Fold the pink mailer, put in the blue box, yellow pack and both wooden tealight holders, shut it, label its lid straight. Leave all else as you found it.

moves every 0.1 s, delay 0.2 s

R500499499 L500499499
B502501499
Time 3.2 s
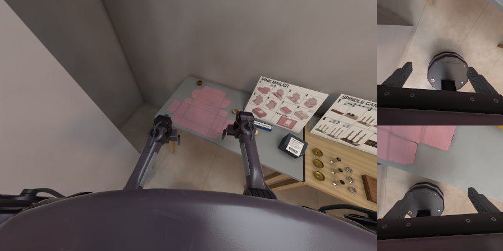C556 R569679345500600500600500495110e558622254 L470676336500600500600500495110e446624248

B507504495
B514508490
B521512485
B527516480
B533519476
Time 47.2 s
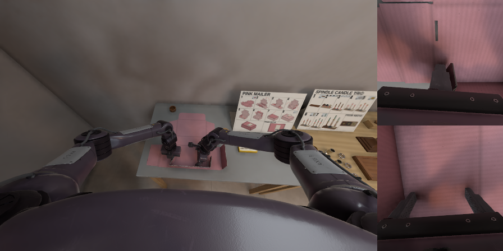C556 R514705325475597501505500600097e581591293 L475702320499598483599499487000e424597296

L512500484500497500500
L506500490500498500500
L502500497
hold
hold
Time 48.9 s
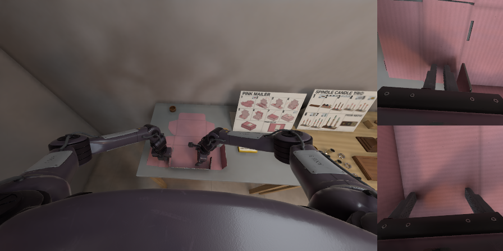C556 R514705325475597501505500600097e582592293 L459702321501600494600498495020e408594290

R501508499 L454500522503499495500e481489491
L458500519502499495500e486491494
L476505511
L496510503501500499500
L508508499
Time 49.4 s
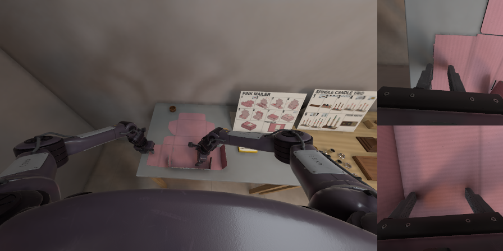C556 R514704325475597501505500600097e582591292 L434703332512599499599488495030e396587284

L508502499
L509502499
L508501499
L509497499
L506493499
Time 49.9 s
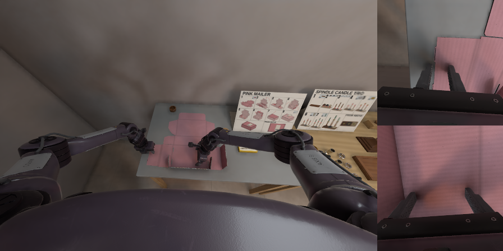C556 R514704325475597501505500600097e582591293 L436705333511599500599489495030e397588285

L506488500
L508484499
L510482499
L513481499
L514480500
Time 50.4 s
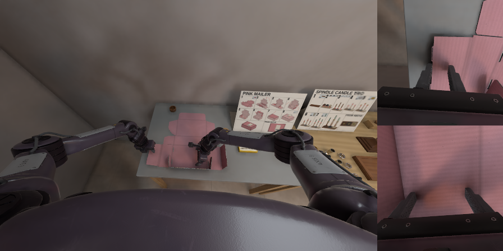C556 R514704325475597501505500600097e582591293 L438699332511599500599489495030e395586284

L517479499
L523481498
L528485499
L532491498
L534498498e518505514
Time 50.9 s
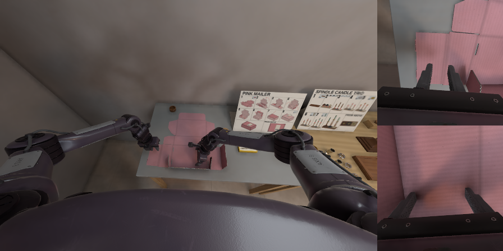C556 R514704325475597501505500600097e582591293 L448689332512599500599488495030e394584285

L535507498
L533515498
L527521497
L520523499
L513523499
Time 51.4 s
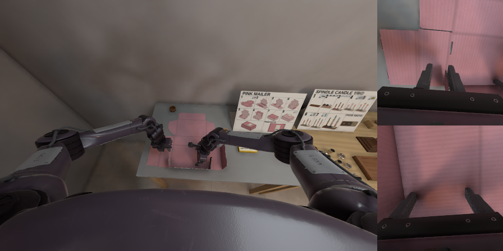C556 R513704325474597501505500600097e581591292 L466692331512599499599488495030e404589291

L507520499
L503511500
hold
hold
L491482500
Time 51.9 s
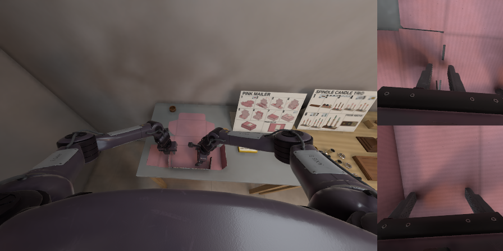C556 R513704325474597501505500600097e581591292 L472702331512599500599488495030e412595292

L482465501
L469466502
L460475502e471479492
L459486502
L464496502
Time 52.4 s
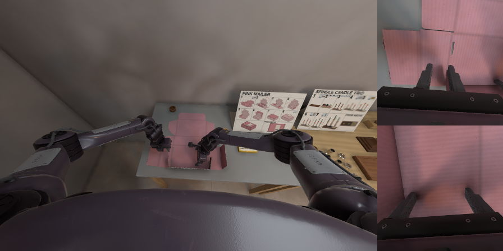C556 R513704325474597501505500600097e581591292 L464691331512599500599488495030e403589290

L479501501
hold
L500500500
hold
L498501500
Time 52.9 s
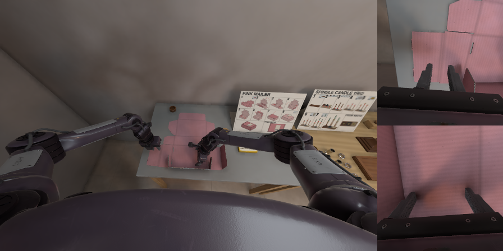C556 R514705325475597501505500600097e582591292 L449688332512599500599488495030e395584286

L486508501
L473517502
L468521502
L470521501
L481522501
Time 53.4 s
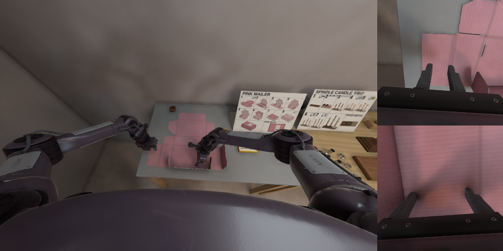C556 R513705325474597501505500600097e581591292 L441693332512599500599488495030e393584284

L493523500
L501519500
L504514500
L507508499
L508502499
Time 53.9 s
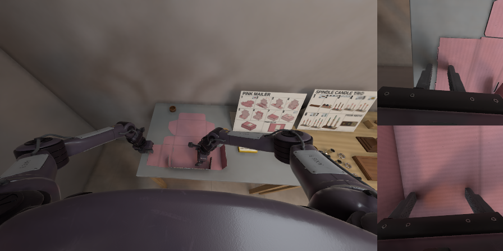C556 R514705325475597501505500600097e582591292 L434704333512599500599488495030e396588283

L509501499
L509501499e504500505
L507497499
L508492499
L506487499
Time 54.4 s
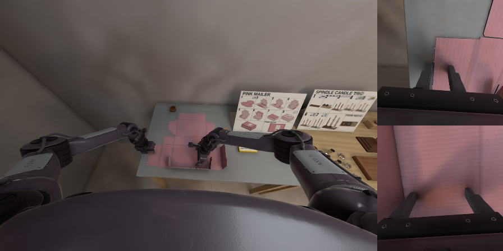C556 R514705325475597501505500600097e582591293 L437705333511599500599489495030e398589285

L508484499
L510482499
L513481499
L519480499
L523479499
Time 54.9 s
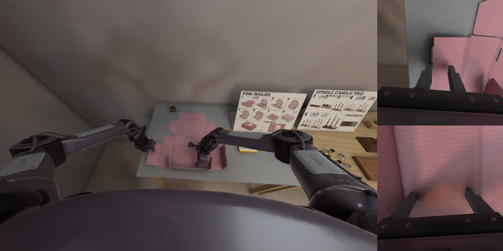C556 R514705325475597501505500600097e582591292 L438699333511599500599489495031e395586284

L530480498
L535484498
L538492498
L539501498
L538510498e522511513
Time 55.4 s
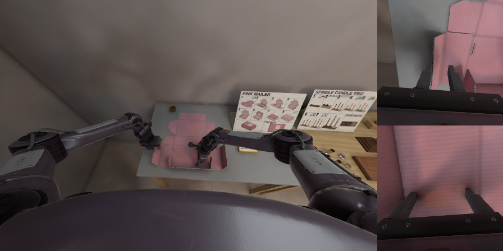C556 R514705325475597501505500600097e582592293 L449688332511599500599489495031e396584286

L534519498
L526525498
L518527499500500500500
L512525499
L506517499
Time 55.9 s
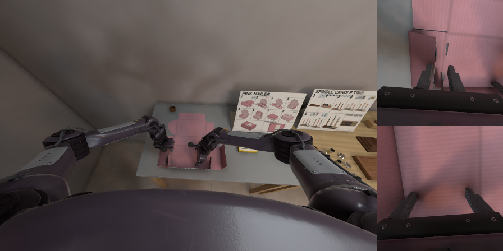C556 R513704325474597501505500600097e581591292 L468695331512599499599488495030e406590292

L495493500
L483471501
L469467502
L460474502e470479492
L459486502e475482491
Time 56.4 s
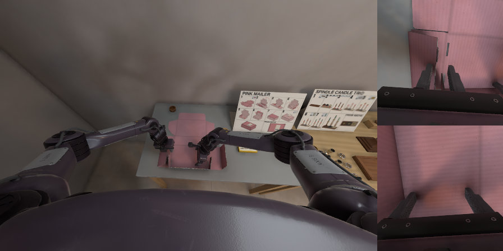C556 R513704325474597501505500600097e581591292 L466692331512599500599488495030e406591291

L464496502
L478500501
hold
hold
hold
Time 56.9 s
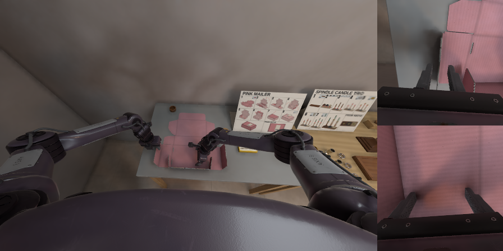C556 R514704325475597501505500600097e582591292 L449687332512599499599488495030e395584286

hold
hold
L504503523
L508506546
L512508553
L512512547
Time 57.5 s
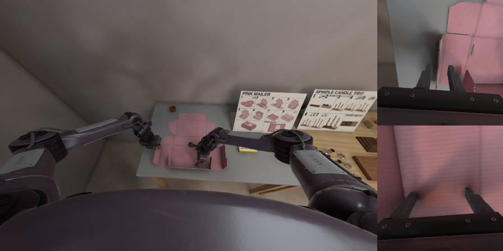C556 R514704325475597501505500600097e582591293 L450688336512599500599488495030e397584289

L511526528
L510539509
L508533500
L506519499
L506509499
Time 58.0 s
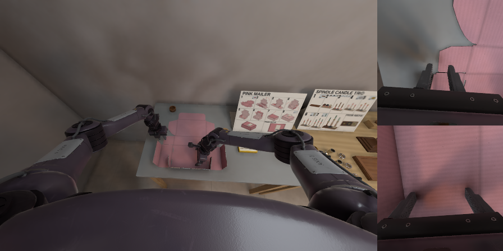C556 R513704324474597501505500600097e581591292 L455698355512599499599488495030e421590299

L508503499
L509502499
L508501499
L506497498
L505492498
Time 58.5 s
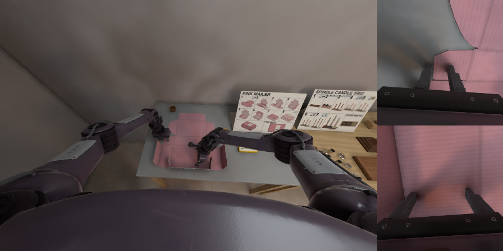C556 R514704325475597501505500600097e582591293 L458705356511599499599489495031e428593300

L506488498
L508485498e493492503
L510483498
L513481498
L517480498
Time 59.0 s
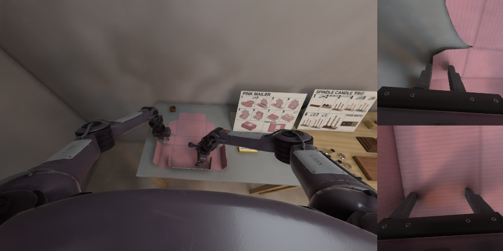C556 R514704325475597501505500600097e582591292 L460701356511599500599489495031e424591300

L522479498
L528482497
L532486497
L536493497
L536500497
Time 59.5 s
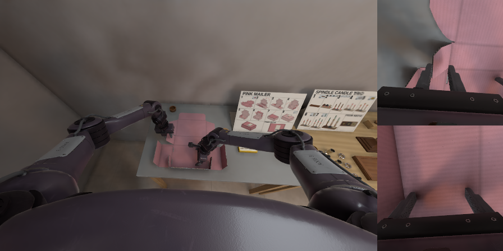C556 R514705325475597501505500600097e582592293 L467690356511599500599489495031e422587302

L534509497
L530517497
L523523497
L516527498
L514525499
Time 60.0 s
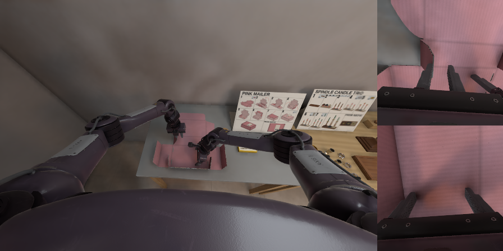C556 R513705325474597501505500600097e581592293 L486689355512599499599488495029e434589305

L510522498
L505513498
L500501499
L489482500
L478466501e456487508
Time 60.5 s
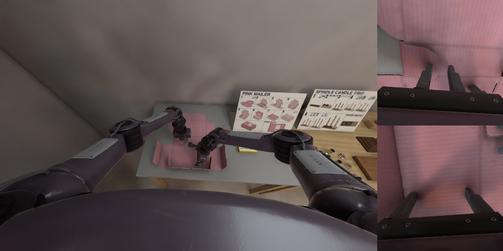C556 R513704325474597501505500600097e581591292 L493701353512599499599488495030e448593302

L466467502
L461477501
L474488501e479501495
Le497512492
Le505516491
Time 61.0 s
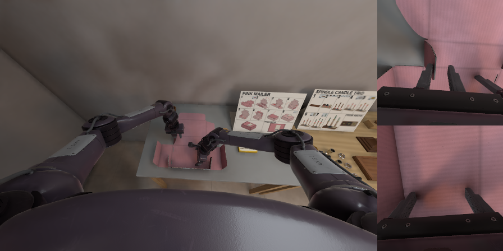C556 R513704325474597501505500600097e582591292 L480688354512599500599488495030e428588304

L501500499e506515490
Le507515490
Le507515490
Le508514490
Le509514490
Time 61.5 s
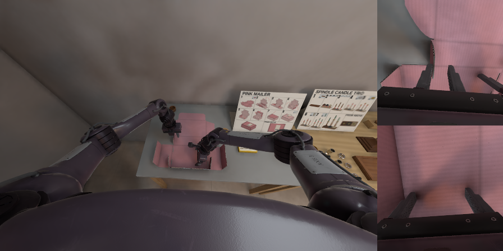C556 R513705325474597501505500600097e581591292 L478687354512599499599488495030e427596298

Le509513490
Le510513490
Le510513489
Le511512489
Le512511489
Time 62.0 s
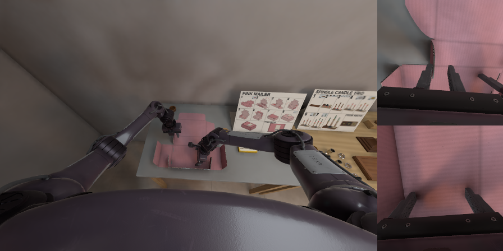C556 R513705325474597501505500600097e581591292 L478687354512599499599488495030e431604292

Le512511489
Le513511488
Le513510488
L500500499500501500500e513509488
L499504502499501501495e512504496
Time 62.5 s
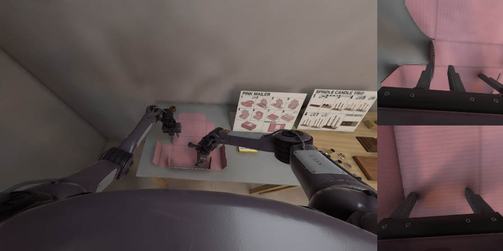C556 R513704325474597501505500600097e581591292 L478687355512599499599488495030e438611284

L495513509496500505500e510490515
L491519515494500508500
L490520516494500508500
L491517514495500507500e520470532
L494509507497500504500e515480519
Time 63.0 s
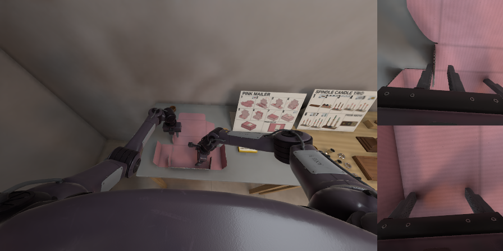C556 R513705325474597501505500600097e581591293 L476691357507600494600492495029e444608288

L498502501e506493506
Le502499501
L499500499
L499500499
L499500499500500500497
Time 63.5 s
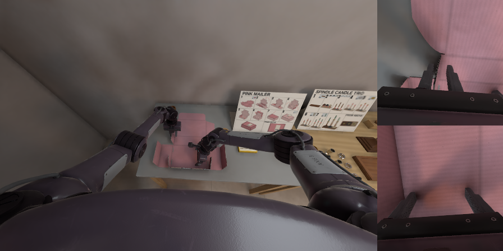C556 R513705325474597501505500600097e581592292 L473698362499599488600500495025e449600296

hold
L500499499
hold
L500499499500500500497
hold
L499499499500500500497
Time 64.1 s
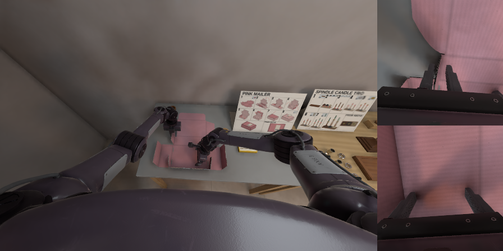C556 R513705325474597501505500600097e581591292 L473698362499599488600500495022e449600296

hold
L499499499500500500497
hold
L500500499500500500497
hold
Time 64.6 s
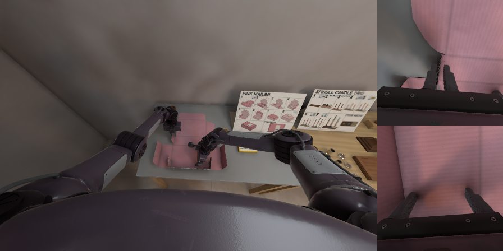C556 R513705325474597501505500600097e581591292 L473698362499599488600500495013e449600296

L500499499500500500497
hold
L499499499500500500497
hold
hold
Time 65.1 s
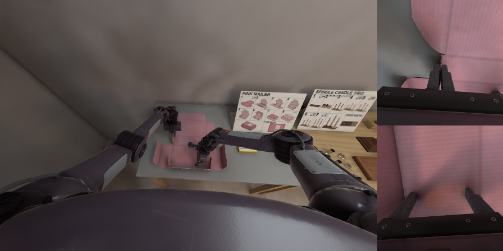C556 R513705325474597501505500600097e581591292 L473698362499599488600500495004e450600296

L498495494
L498490489
L499486483499501500506
L499484476
L500487472496501500506
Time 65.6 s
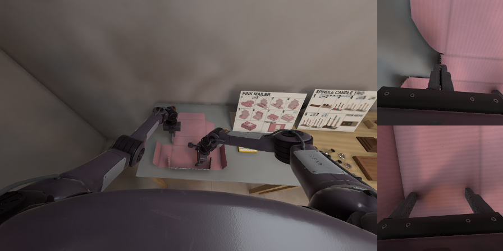C556 R513704324474597501504500600097e581591292 L473697361499599489600500495002e446604292

L501491470
L501494471
L501498474
L502501482497502500506
L502503490498502500500
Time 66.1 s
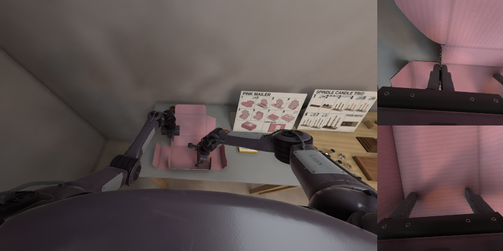C556 R513705324474597501503500600097e582591292 L472690349499599490600501496004e444614279

hold
hold
L503503496498501500490
hold
hold
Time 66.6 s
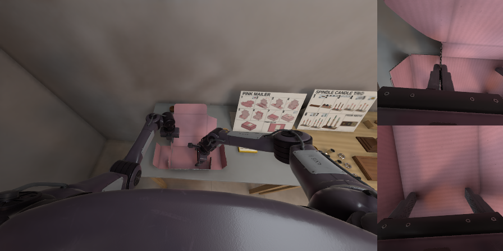C556 R513705324474597501503500600097e581591292 L472690346499599490600500495003e444616276

L502503495
hold
L502503495500501500500
L503504492506499502500
L504504490512497505500
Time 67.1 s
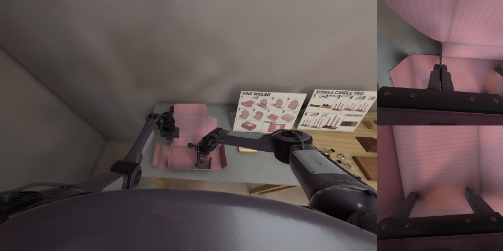C556 R513705324474597501503500600097e581591292 L472690346499599489600500496002e445616276

L504505488515495505500
L504506489515495504500
L504507489514495504500
L505508490514494504500
L505509490514494503500
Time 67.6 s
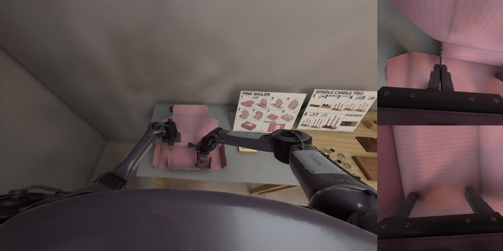C556 R513705325474597501503500600097e581592293 L473690343493599514600507506002e431620265

L505509490514495502500
L505510491514495501500
R503507501500504500488 L505510491513495501500
R503499501501510501500 L504511491513498501500
R503491502503517502474 L502511491513501500500
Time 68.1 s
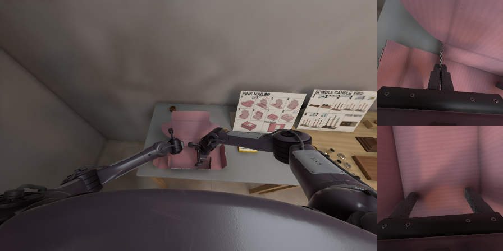C556 R513705325474597501503500600097e581592293 L475692339484589543597507522002e413612269

R500482501504519503500 L501509494507502500500
R499478499504519503461
R499478499503518503500
R500480501503518503473
R502482501503518503500e514498491
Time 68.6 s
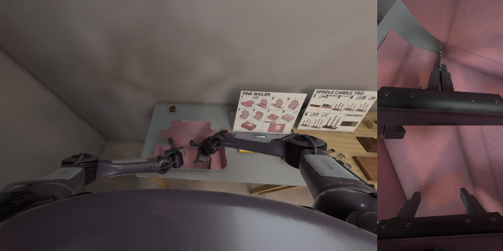C556 R513699325472595511527497596079e590592287 L475694335483578559596502526002e411606277

R503484499504518503500e514498491
R505486498504517503500
R507488497503517504500
R508490497503518504500
R510492497504518503500
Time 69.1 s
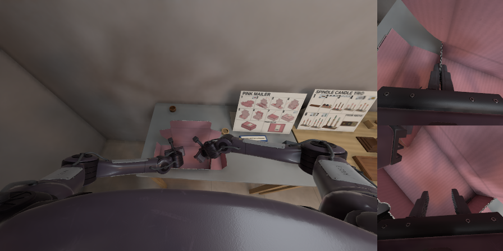C556 R515688325474592529561493579045e598591282 L475694335483578560597502526002e411606278

R511493495504517503500
R512494495503517503500
R512495496503517503500e507500491
R512497497504518503500
R513498497504518503500
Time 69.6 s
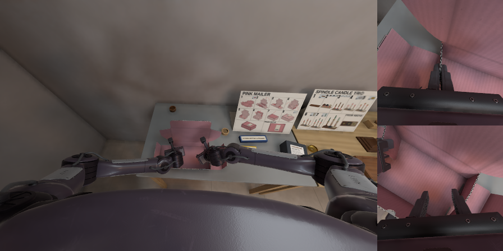C556 R520683323480588542585494553045e605592274 L475694336483578560597502526002e411606278

R514500496503517503500
R515500497503517503500
R515501497503518503500
R514502497504518503500
R513502497504516502500e499501500
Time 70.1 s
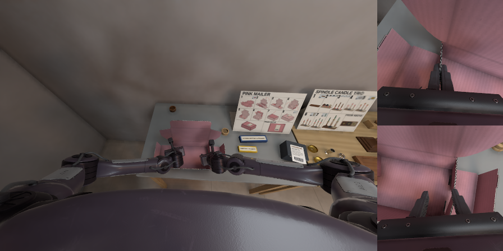C556 R527683321490585552597496524045e608593268 L475694336483578560597502526002e411606278

R509501499502510501500
hold
hold
hold
R500513503
